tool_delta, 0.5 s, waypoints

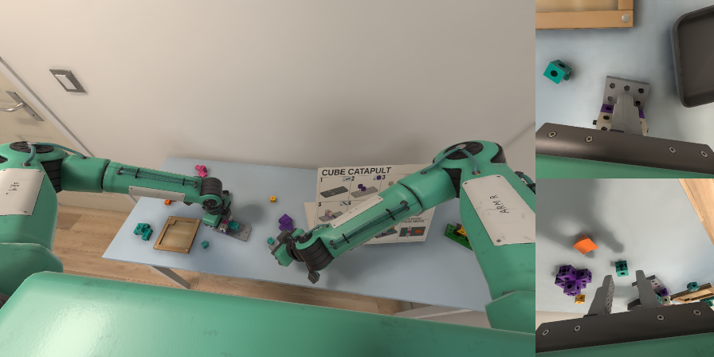R 30 654 252, -41 82 40, -70 0 -71, 32. L -176 683 343, -1 100 1, 32 0 95, 0. Base. Head 6 50. Camera 1485, 0 77 64, 100 0 0

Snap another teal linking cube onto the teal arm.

R500496517500499501500 L500500501500500500501 B500500500
